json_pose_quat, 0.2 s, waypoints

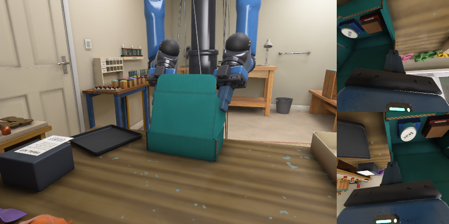R 494 -85 143, 62 -4 -78, 1 100 -4, 2. L 522 123 145, 58 -17 -79, 47 87 15, 2. Base. Camera 1119 135 288, -93 -27 -26, -27 96 -2
{"right": {"position": [0.494, -0.085, 0.143], "rotation": [0.329, -0.002, 0.944, -0.020], "gripper": 0.002}, "left": {"position": [0.522, 0.123, 0.145], "rotation": [0.321, 0.254, 0.912, -0.005], "gripper": 0.002}, "base": [0.000, 0.000, 0.000]}

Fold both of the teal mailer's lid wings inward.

{"right": {"position": [0.494, -0.084, 0.143], "rotation": [0.330, 0.027, 0.943, -0.018], "gripper": 0.000}, "left": {"position": [0.521, 0.119, 0.145], "rotation": [0.326, 0.181, 0.928, -0.009], "gripper": 0.000}, "base": [0.000, 0.000, -0.001]}
